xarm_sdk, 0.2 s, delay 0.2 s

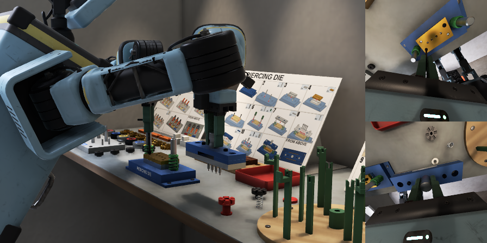R 436 -237 143, 1 0 -100, 8 -100 0, 24. L 400 73 130, 0 0 -100, -70 -71 0, 4. Base. Camera -185 -1345 384, 43 89 -15, 90 -44 0
right.set_servo_cartesian([436.0, -236.9, 142.9, 179.9, -0.4, 4.5])
right.set_gripper_position(185)
left.set_servo_cartesian([399.5, 72.9, 130.0, 179.8, 0.0, -44.5])
left.set_gripper_position(34)
base.move(0.0, 0.0, 0.0)

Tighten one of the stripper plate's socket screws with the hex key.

right.set_servo_cartesian([435.3, -236.3, 149.3, 179.8, -0.5, 4.5])
right.set_gripper_position(3)
left.set_servo_cartesian([399.3, 73.9, 136.2, 179.8, 0.0, -61.5])
left.set_gripper_position(3)
base.move(-0.2, 0.0, 0.0)
